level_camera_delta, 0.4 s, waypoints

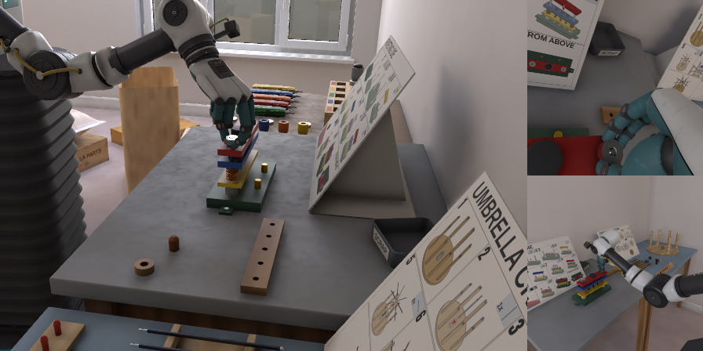R -47 303 868, 1 100 1, 74 0 -67, 18, tips 16 30 124, 23 62 125, 5 63 126, -10 43 56, -22 42 51. Base. Camera 1232, 1 40 92, 100 -3 0

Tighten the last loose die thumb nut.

R499499500499554501485t500524491i498487496m500484493r500500500l501500500 B500500500
